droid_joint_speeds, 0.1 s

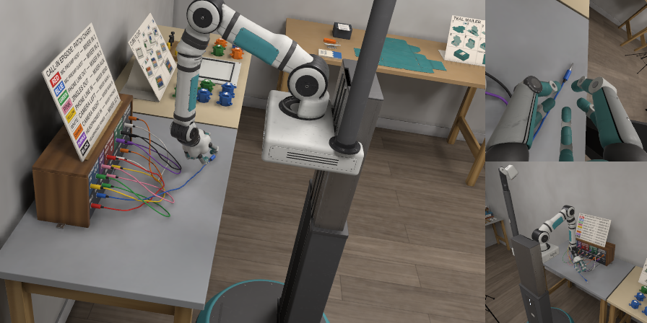R joints 5 61 119 106 -45 108, 365 -199 79, -25 -66 -71, -81 55 -22, 39, tips 0 -28 147, 27 -9 147, 16 22 147, -16 23 147, -27 -9 147. Torso joints 908. Camera 221 1493 1169, 0 -84 -55, -99 -8 13

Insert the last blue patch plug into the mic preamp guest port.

[0.06, 0.01, 0.01, -0.07, 0.00, 0.02, 0.75, 0.000, 0.000, 0.000, 0.000, 0.000, 0.000, 0.000, 0.000, 0.000, 0.000, 0.000, 0.000, 0.000, 0.000, 0.000, 0.000]
